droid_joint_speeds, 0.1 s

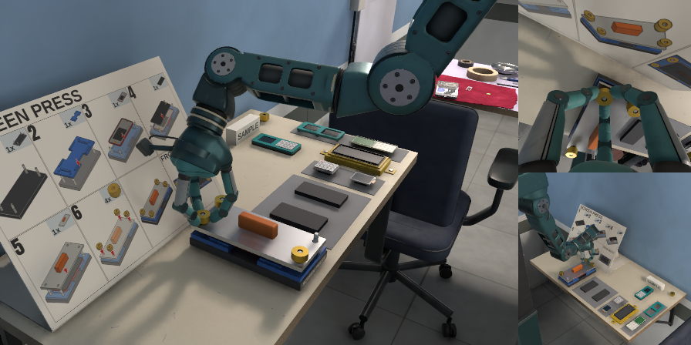R joints -7 17 75 39 -80 105, 490 116 901, 0 0 -100, -19 -98 0, 19, tips 0 -18 151, 15 9 151, -16 9 151. Torso joints 839. Base. Camera 118 741 1392, 35 -80 -49, -91 -41 3

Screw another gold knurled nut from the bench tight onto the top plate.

[-0.10, -0.19, 0.31, -0.32, 0.49, 0.85, 0.97, 0.000, 0.000, 0.000, 0.000, 0.000, 0.000, 0.000, 0.000, 0.000, 0.000, 0.000, 0.000, 0.00]
